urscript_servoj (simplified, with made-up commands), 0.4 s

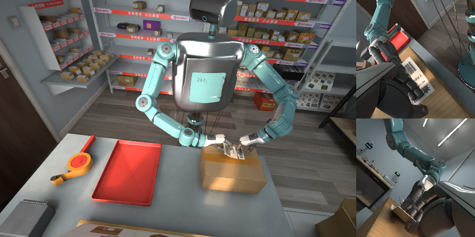R joints 42 26 -65 82 -47 28 90, 445 58 151, 14 69 -71, 14 70 70, 7, tips 15 34 123, 21 56 124, 4 56 124. L joints 61 35 -66 82 91 -76 -61, 458 151 141, 2 11 -99, 17 98 12, 19, tips 15 -29 125, 21 -62 125, 4 -64 125. Torso joints 460. Base. Camera 942 -283 797, -75 12 -66, 10 99 6
right: servoj([0.7323, 0.4474, -1.1416, 1.4395, -0.8260, 0.4956, 1.5695])
right: rq_move(237)
right: set_thumb([0.015, 0.034, 0.123])
right: set_index([0.021, 0.056, 0.124])
right: set_middle([0.004, 0.056, 0.124])
left: servoj([1.0586, 0.6149, -1.1473, 1.4383, 1.5854, -1.3225, -1.0718])
left: rq_move(205)
left: set_thumb([0.015, -0.029, 0.125])
left: set_index([0.021, -0.062, 0.125])
left: set_middle([0.004, -0.064, 0.125])
set_torso([0.460])
set_base([0.000, 0.000, 0.0000])

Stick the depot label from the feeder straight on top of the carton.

right: servoj([0.7021, 0.5240, -1.1092, 1.4864, -0.7992, 0.5326, 1.5469])
right: rq_move(238)
right: set_thumb([0.015, 0.035, 0.123])
right: set_index([0.021, 0.055, 0.124])
left: servoj([1.0532, 0.6172, -1.1504, 1.4402, 1.5755, -1.3132, -1.0755])
left: rq_move(191)
left: set_index([0.021, -0.070, 0.126])
left: set_middle([0.003, -0.066, 0.125])
